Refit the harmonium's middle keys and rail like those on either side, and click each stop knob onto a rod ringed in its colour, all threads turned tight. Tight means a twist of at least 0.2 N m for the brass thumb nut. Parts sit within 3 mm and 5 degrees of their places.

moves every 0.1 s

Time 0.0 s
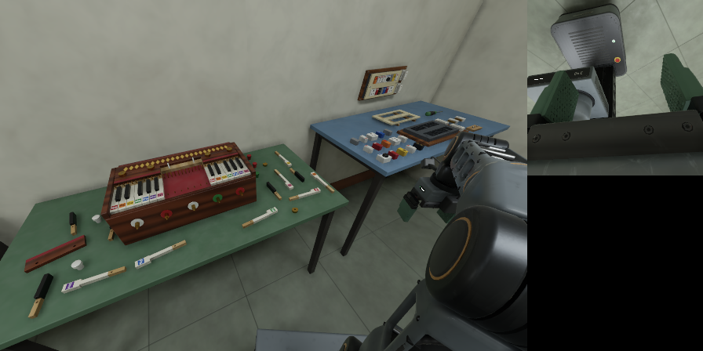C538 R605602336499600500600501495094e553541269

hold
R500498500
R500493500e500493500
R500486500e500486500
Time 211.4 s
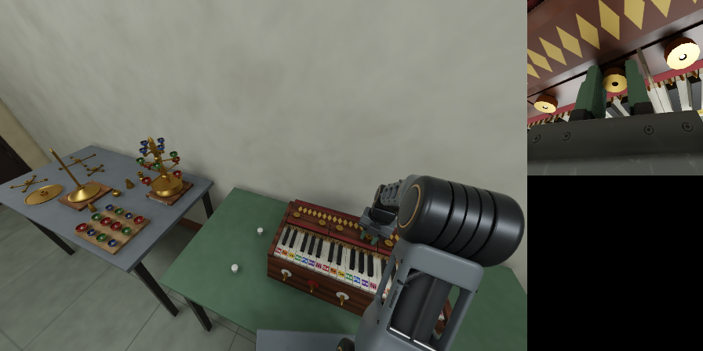C538 R594653353500600499570500429025e563551294

R500500501500561500500
R500500500500561499500
R500500500500562499500
R500500500500561499500
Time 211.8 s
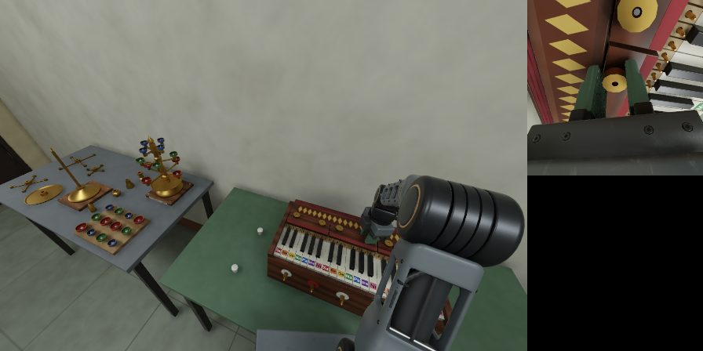C538 R594653353500600499490499401025e563551294

R500500500500562500500
R500500500500562500500
R500500500500561500500
R500500500500561499500
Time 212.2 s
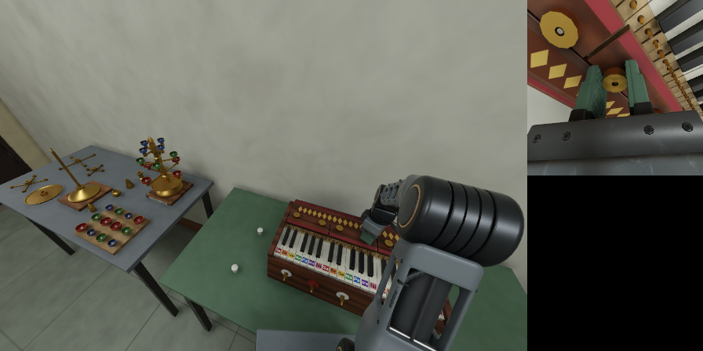C538 R594653353499600499416499445025e563551294

R500500500500561499500
R500500500500558500510
R500500500500538500507
R500500500500511500500
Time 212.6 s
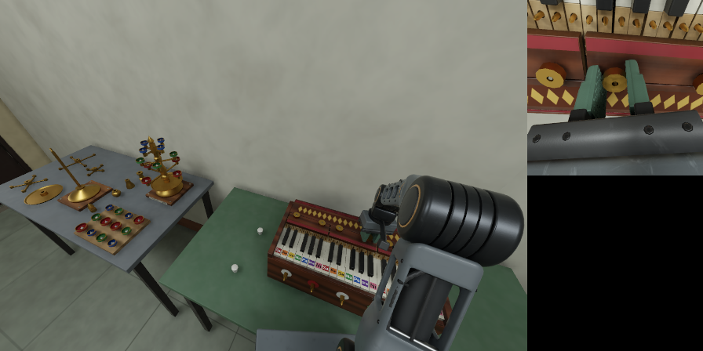C538 R594653353499600499402499517029e563551294

R500500500500479500500
R500500500500453500500
R500500500500440500500
R500500500500439500500
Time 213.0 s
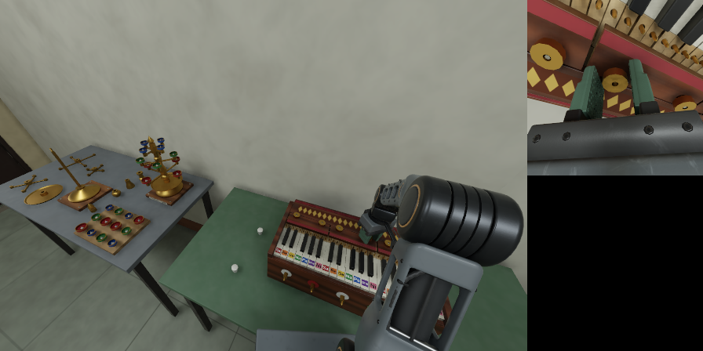C538 R594653353499600499407499464032e563551294

R500500500500439500500
R500500500500438501500
R500500500500439501500
R500500500500438500500
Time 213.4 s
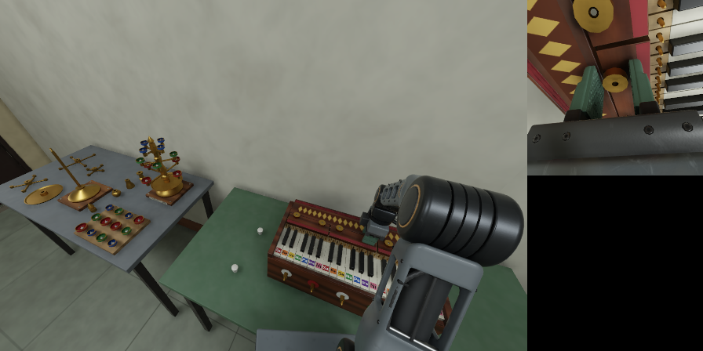C538 R594653353499600499468499405032e563551294

R500500500500438500500
R500500500500439500500
R501500500500440501500
R500500500500439501500
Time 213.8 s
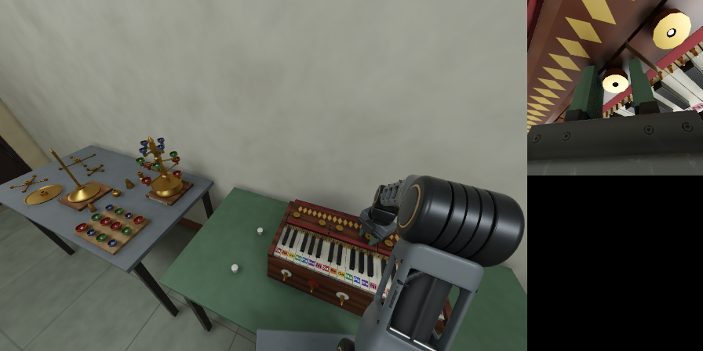C538 R594653353500600499554500416032e563551294

R500500500500438500500
R500500500500439500500
R500500500500438500500
R500500500500439500500
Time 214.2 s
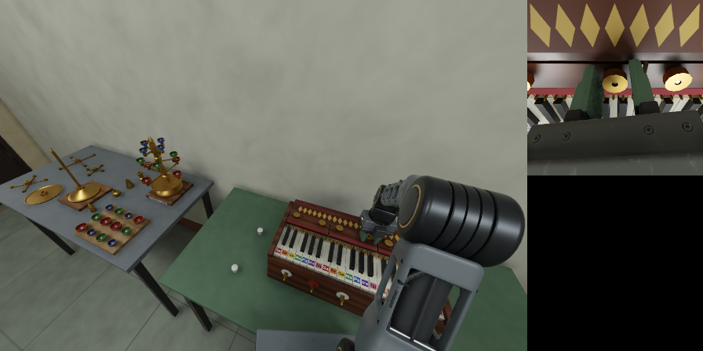C538 R594653353499600500599501490032e563551294

R500500500500439500500
R500500500500439500500
R500500500500440500500
R500500500500439500500
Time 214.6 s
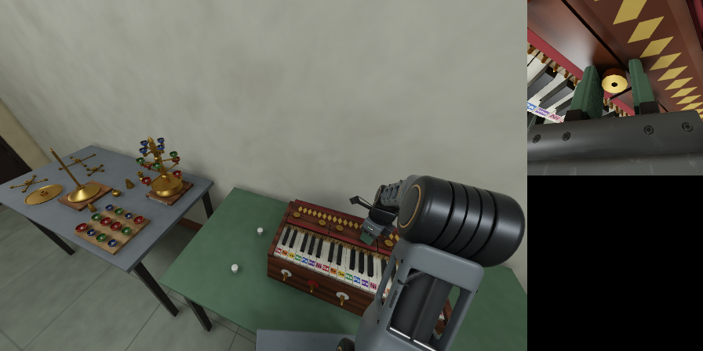C538 R594653353499600500578501562032e563551294

R500500500500439500500
R500500500500438500500
R500500500500438500500
R500500500500439500500
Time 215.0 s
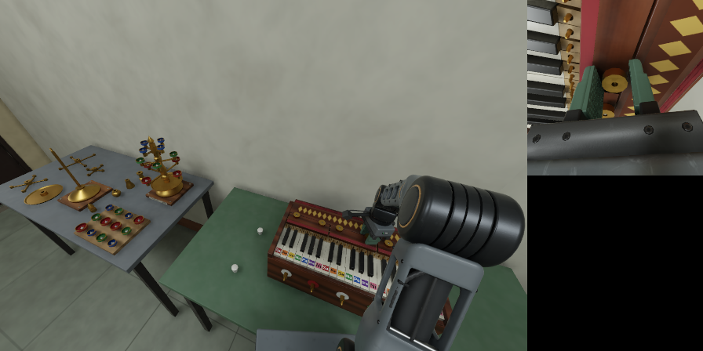C538 R594653353499600500500500600032e563551294

R500500500500439500500
R500500500500443500488
R500500500500464500500
hold
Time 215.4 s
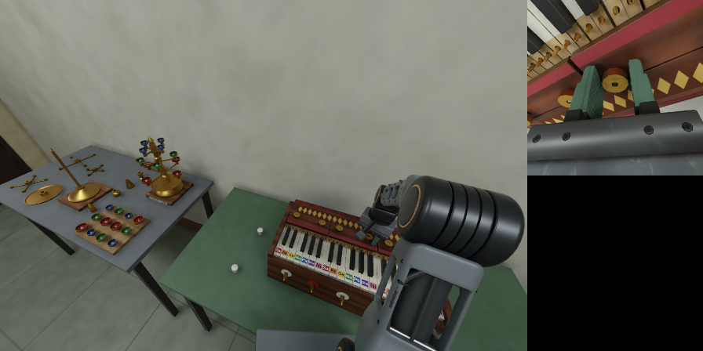C538 R594653353499600499425500566032e563551294

hold
R500500500500500500500
hold
R500500500500500500492
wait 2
R500500500500525500500
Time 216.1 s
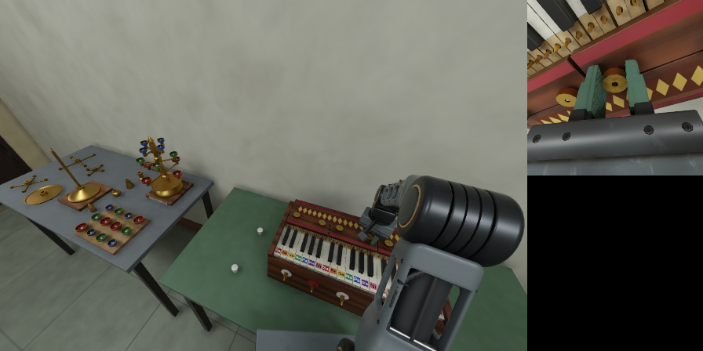C538 R594653353499600499424500565025e563551294

R500500500500549500500
R500500500500560500500
R500500500500560500500
R500500500500562500500
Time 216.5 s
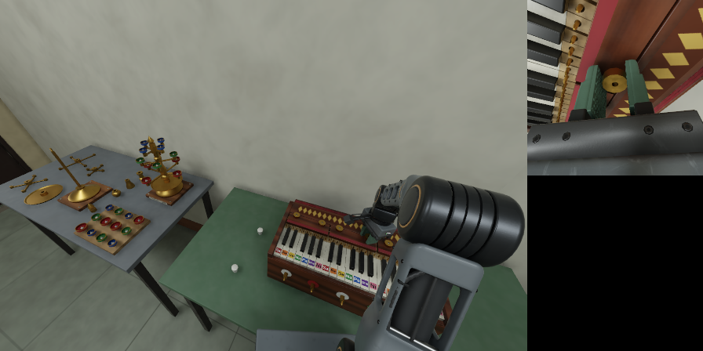C538 R594653353499600499492500600025e563551294

R500500500500559500500
R500500500500544500500
R500500500500529500500
R500500501500522500500
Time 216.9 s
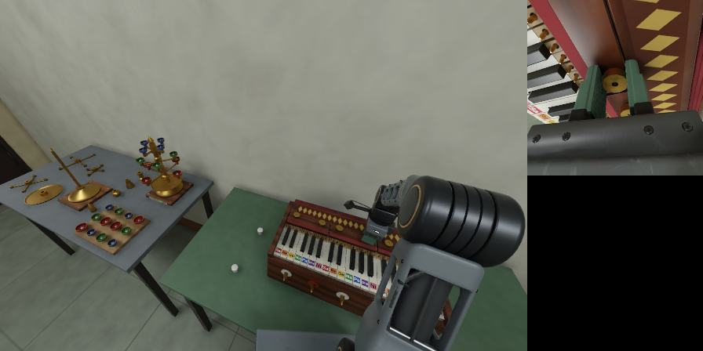C538 R594653353499600500555501584025e563551294

R500500501500521500500
R500500501500520500500
R500500501500523500500
R500500501500536500500
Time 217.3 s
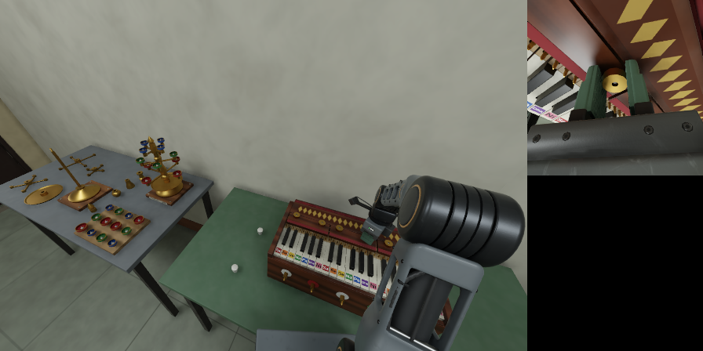C538 R594653353499600500575501566025e563551294

R500500501500551500500
R500500501500559500500
R500500501500561500500
R500500501500562500500
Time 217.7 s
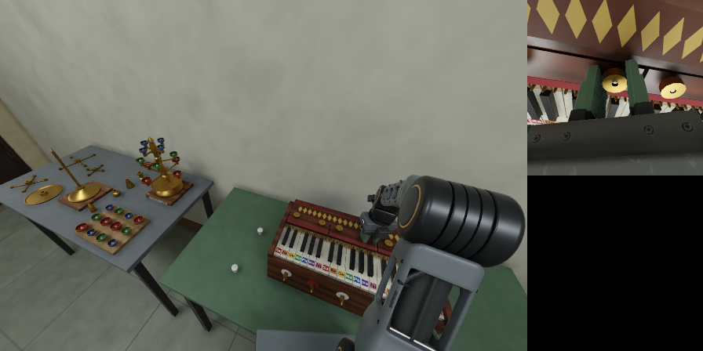C538 R594653353499600500599501487025e563551294

R500500501500561500500
R500500501500561500500
R500500501500561500500
R500500501499561500500
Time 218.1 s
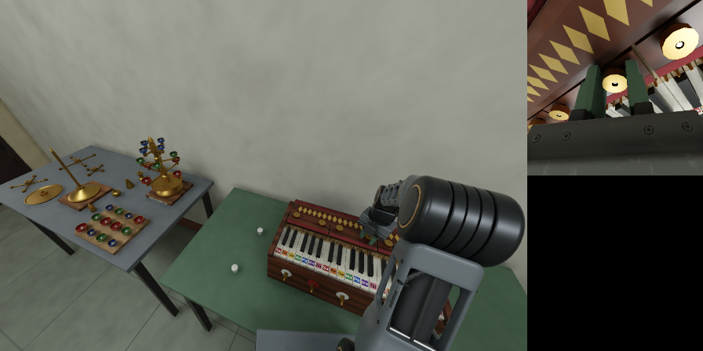C538 R594653353499600500562500422025e563551294

R501500501499561500500
R501500500500561499500
R501500500500562499500
R500500500500561500500
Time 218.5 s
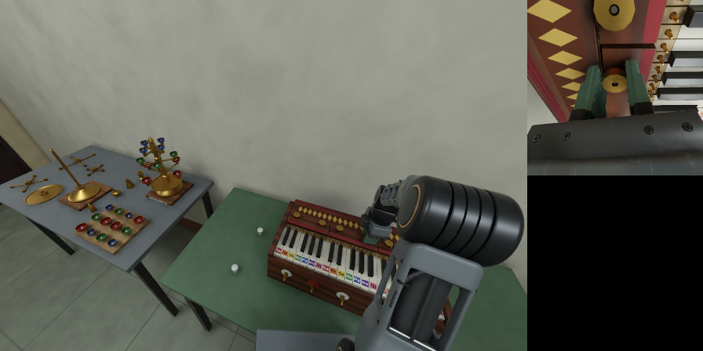C538 R594653353499600499467499405025e563551294

R500500500500561500500
R500500500500561500500
R500500500500561500500
R500500500500561499500
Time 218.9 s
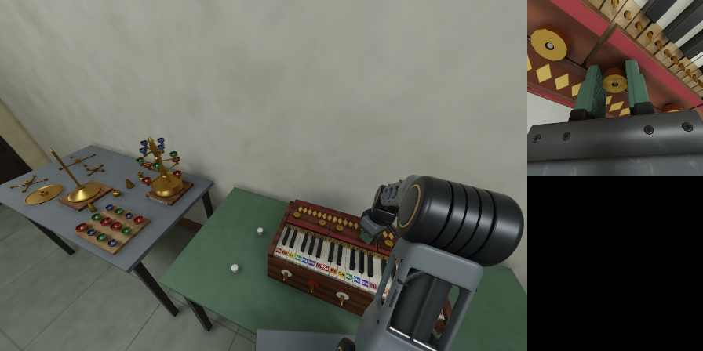C538 R594653353499600499406499466025e563551294

R500500500500556499510
R500500500500538500507
hold
R500500500500495500500
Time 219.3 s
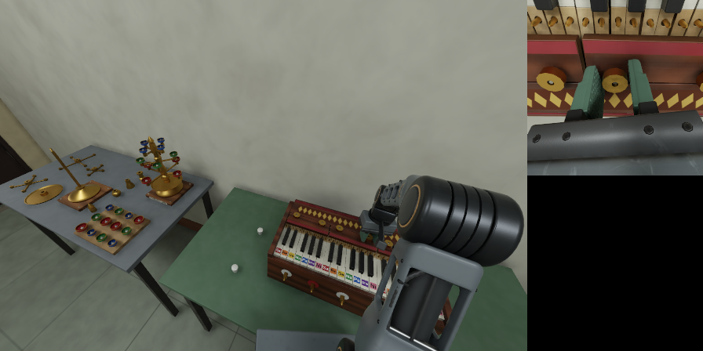C538 R594653353499600499402499520035e563551294

R500500500500484500500
R500500500500480500500
R500500500500479500500
R500500500500479500500
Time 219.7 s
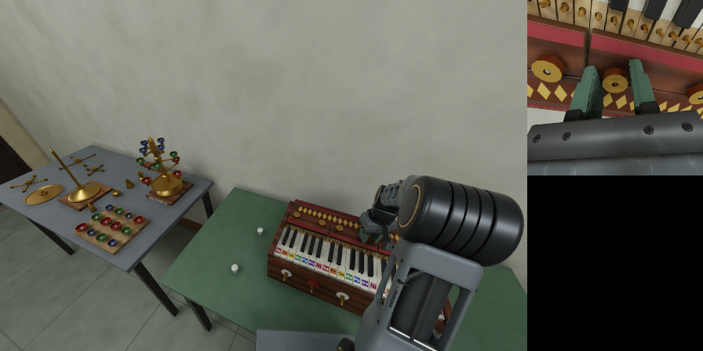C538 R594653353499600499400499494032e563551294

R500500500500477500500
R500500500500464500500
R500500500500449500500
R500500500500440500500
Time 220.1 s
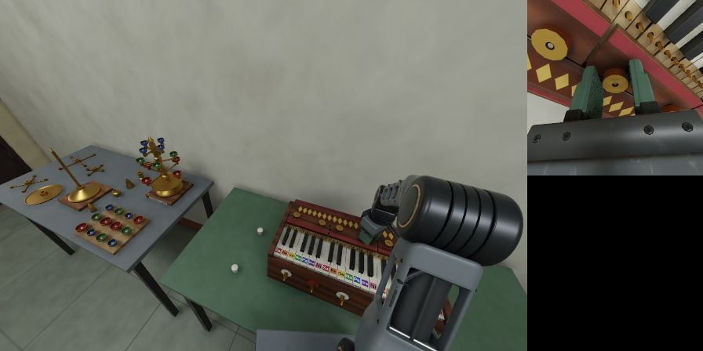C538 R594653353499600499416499446032e563551294

R500500500500438500500
R500500500500438500500
R500500500500439500500
R500499500500439501500
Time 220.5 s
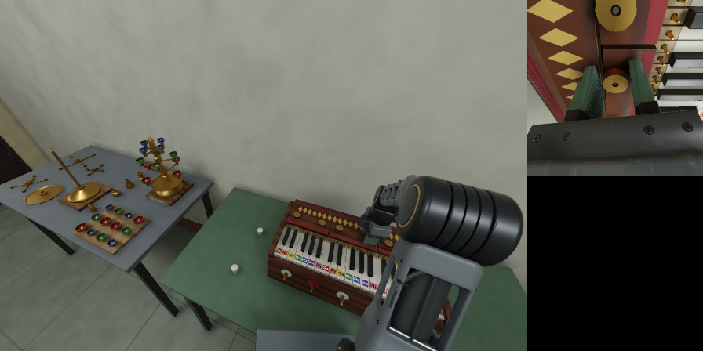C538 R594653353500600499490499401032e563551294

R500499500500438501500
R500500500500439500500
R500501500500438500500
R500500500500439500500
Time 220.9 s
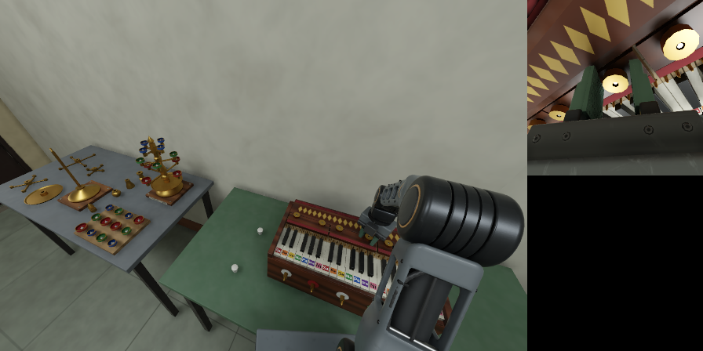C538 R594653353499600500571500429032e563551294

R500500500500438500500
R500500500500438500500
R500500500500439500500
R500500500500440500500
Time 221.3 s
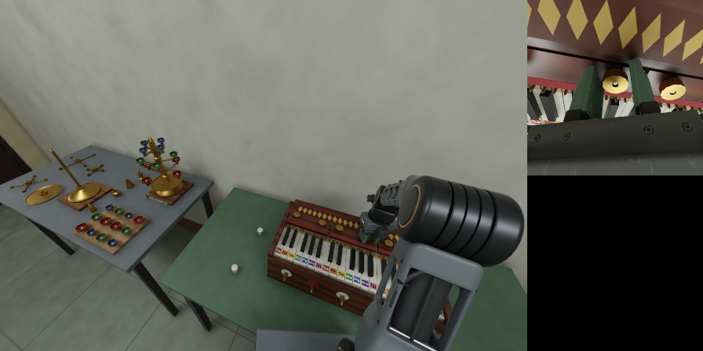C538 R594653353499600500599501511032e563551294

R500500500500438500500
R500500500500438500500
R500500500500438500500
R500500500500439500500
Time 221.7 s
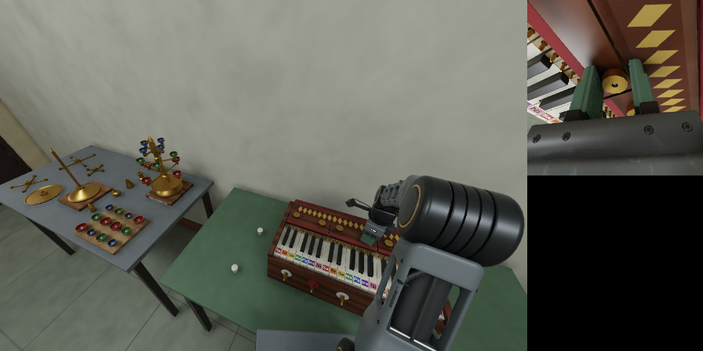C538 R594653353499600500554501584032e563551294

R500500500500439500500
R500500500500439500500
R500500500500439500500
R500500500500438500500
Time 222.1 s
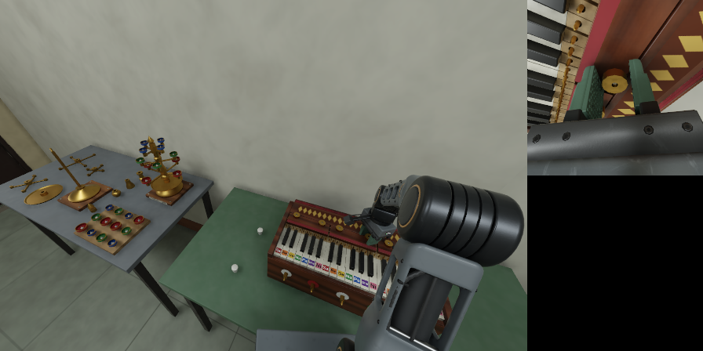C538 R594653353499600499468500595032e563551294

R500500500500444500488
R500499500500464500500
hold
R500500500
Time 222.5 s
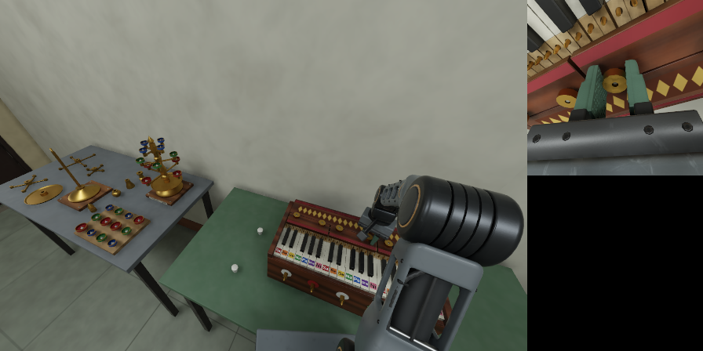C538 R594653353499600499424500565024e563551294

hold
R500500500500500500493
hold
hold
hold
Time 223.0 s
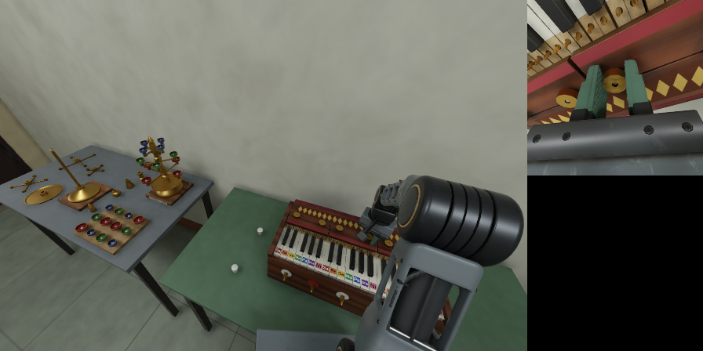C538 R594653353499600499424500565024e563551294

R500500500500525500500
R500500500500550500500
R500500500500561500500
R500500500500561500500
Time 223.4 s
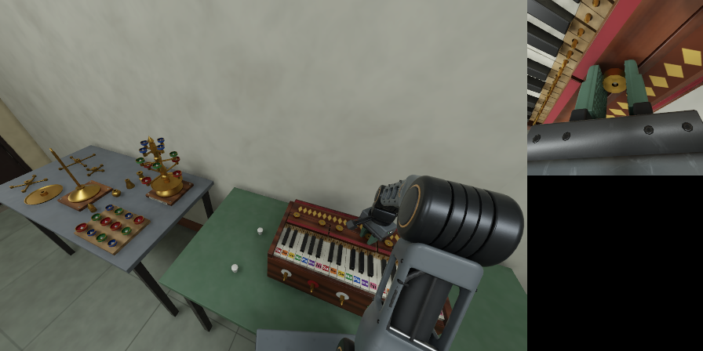C538 R594653353499600499471500596024e563551294

R500500500500561500500
R500500500500561500500
R500500500500560500500
R500500500500561500500
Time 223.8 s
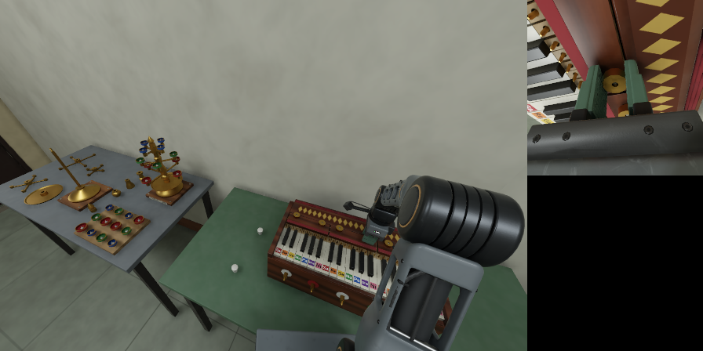C538 R594653353499600500556501583024e563551294

R500500500500561500500
R500500500500561499500
R500500500500561499500
R500500500500561500500
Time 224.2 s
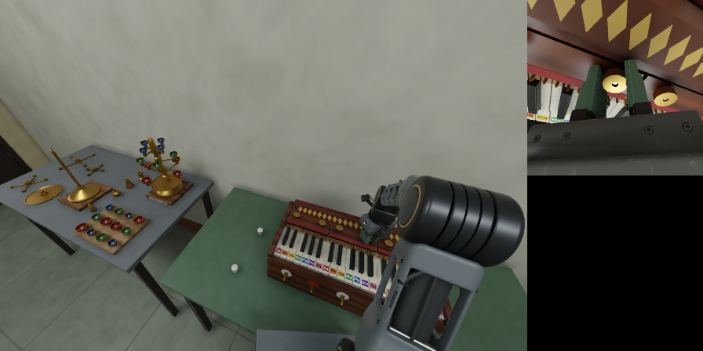C538 R594653353499600500600501510024e563551294

R500500500500562500500
R500500500500561500500
R500500500500561500500
R500500500500561500500
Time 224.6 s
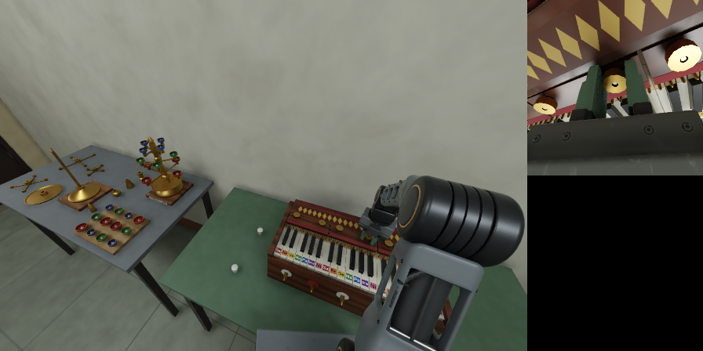C538 R594653353499600500570500429024e563551294

R500500500500561500500
R500500500500562500500
R500500500500562500500
R500500500500561500500
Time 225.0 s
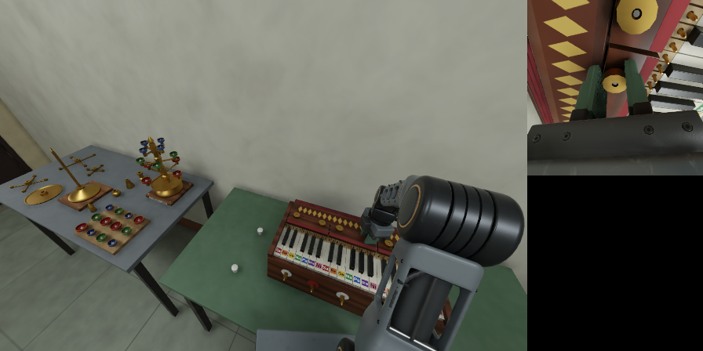C538 R594654353499600500489500401024e563551294

R500500500499561500500
R500500500499561500500
R500500500500561500500
R500500500500561500500
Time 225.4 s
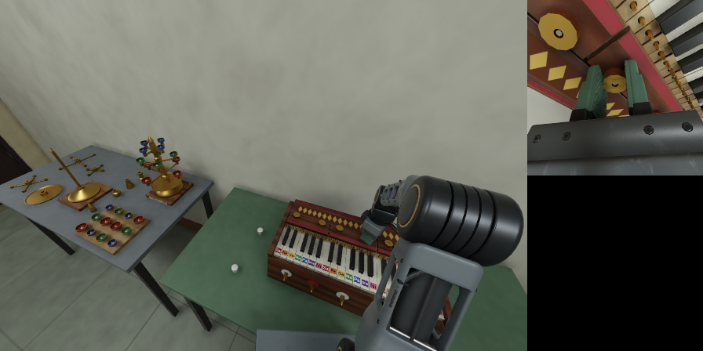C538 R594654353499600499416499445024e563551294

R500500500500562500500
R500500500500558500510
R500500500500537500508
R500500500500512500500
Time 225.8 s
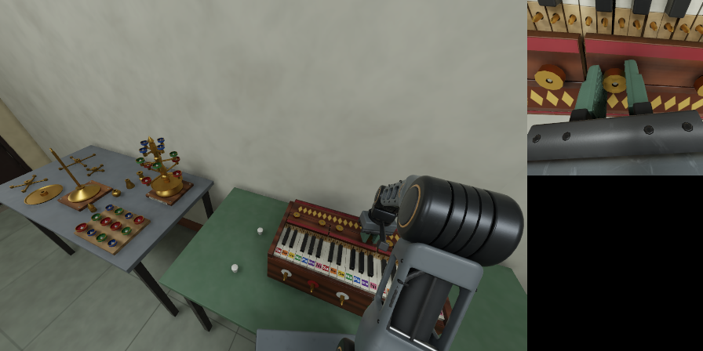C538 R594654353499600499402499518024e563551294

R500500500500479500500
R500500500500453500500
R500500500500440500500
R500500500500438500500
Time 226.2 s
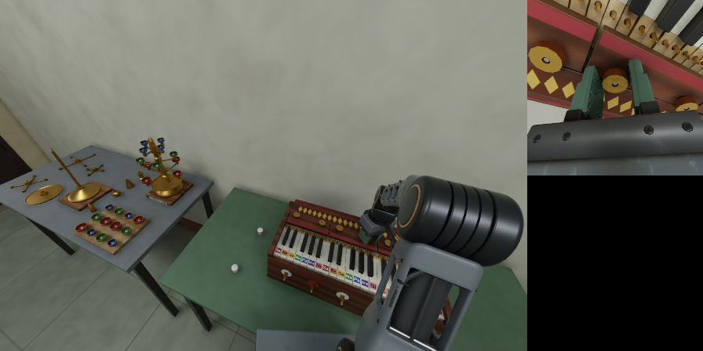C538 R594654353499600499406499465032e563551294

R500500500500438500500
R500500500500439500500
R500500500500439500500
R500500500500439500500
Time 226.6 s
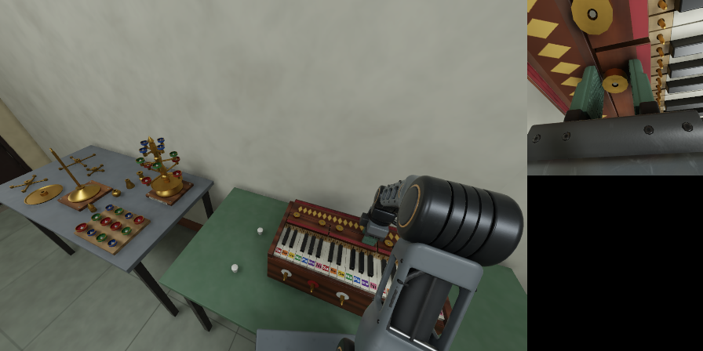C538 R594654353500600499468499405032e563551294

R500500500500438500500
R500500500500439500500
R500500500500438500500
R500500500499439500500
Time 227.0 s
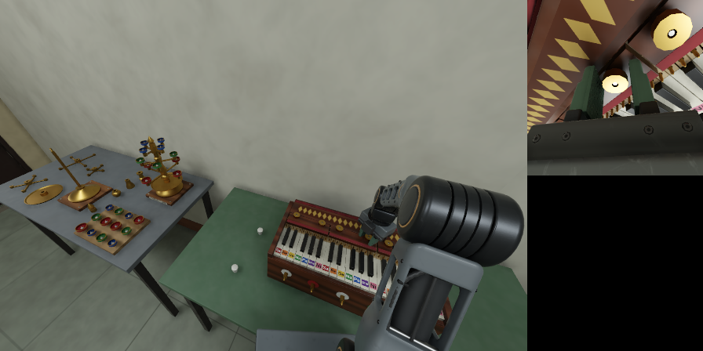C538 R594654353500600500553500415032e563551294

R500500500499438500500
R500500500500438501500
R500500500500439501500
R500500500500438500500
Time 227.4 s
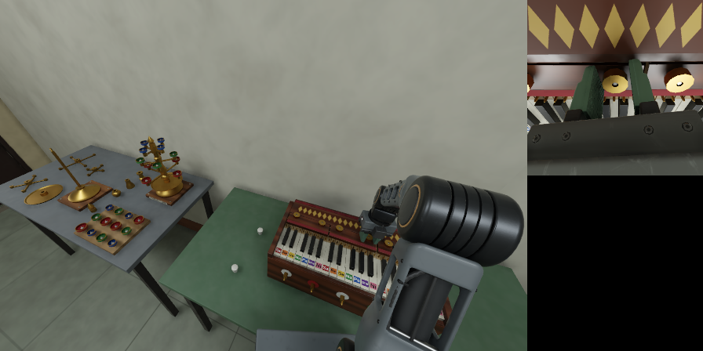C538 R594654353499600500599501489032e563551294

R500500500500439500500
R500500500500439500500
R500500500500439500500
R500500500500438500500
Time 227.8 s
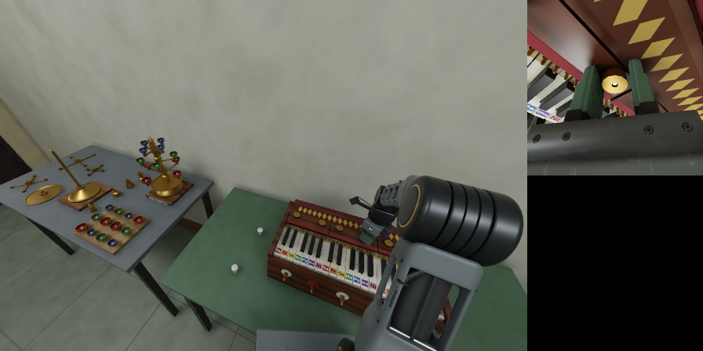C538 R594654353499600499579501562032e563552294

R500500500500439500500
R500500500500439500500
R500500500500439500500
R500500500500439500500
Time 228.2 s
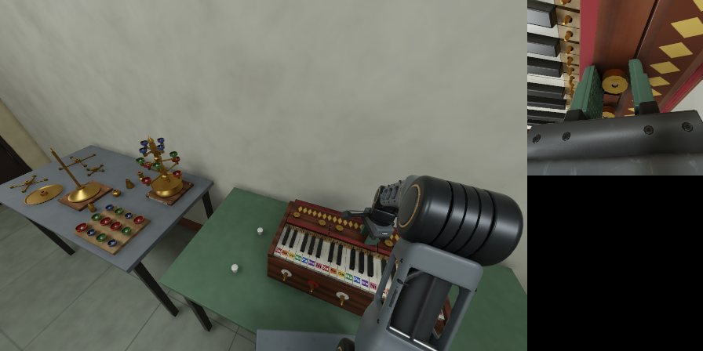C538 R594654353499600499490501599032e563551294

R500500500500439501500
R500500500500443501488
R500500500500464500500
hold
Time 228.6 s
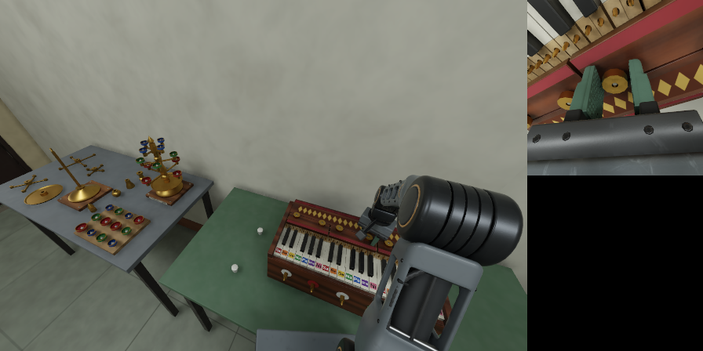C538 R594654353499600499427500568032e563552294

hold
hold
hold
R500499500500500500492
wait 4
R500498500
hold
hold
R500498500500525500500
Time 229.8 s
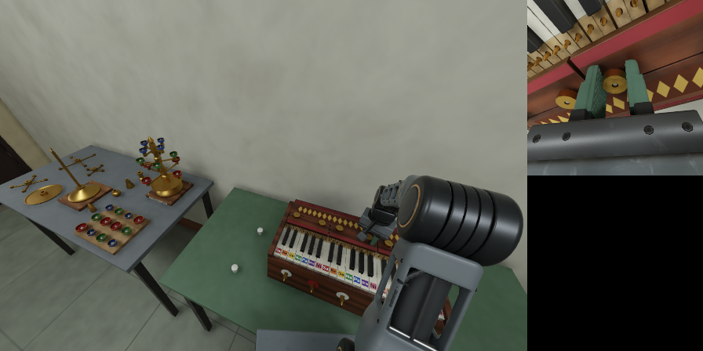C538 R594654353499600499424500565025e563552294

R500498500500549500500
R500498500500560500500
R500498500500558500500
R500498500500545500500
